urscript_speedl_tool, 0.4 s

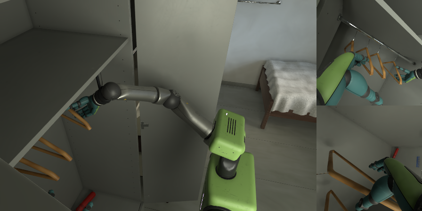R -372 635 803, -90 26 -34, -8 68 73, 96, tips 16 -12 123, 21 102 125, 4 106 125, -12 107 122, -28 102 104. L -248 635 380, -7 18 98, 90 43 -1, 96, tips 15 12 123, 21 -106 124, 4 -106 125, -13 -107 122, -28 -104 102. Camera 2094, 1 60 80, 100 -1 0

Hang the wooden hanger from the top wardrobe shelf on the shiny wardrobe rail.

speedl(in_tool([0.010, -0.003, -0.018, 0.00, 0.01, -0.02]), a=5) # right
rq_move(0) # right
set_thumb([0.000, 0.000, 0.000]) # right
set_index([0.000, 0.000, 0.000]) # right
set_middle([0.000, 0.000, 0.000]) # right
set_ring([0.000, 0.000, 0.000]) # right
set_little([0.000, 0.000, 0.000]) # right
speedl(in_tool([0.000, 0.000, 0.000, 0.00, 0.00, 0.00]), a=5) # left
rq_move(0) # left
set_thumb([0.000, 0.000, 0.000]) # left
set_index([0.000, 0.000, 0.000]) # left
set_middle([0.000, 0.000, 0.000]) # left
set_ring([0.000, 0.000, 0.000]) # left
set_little([0.000, 0.000, 0.000]) # left
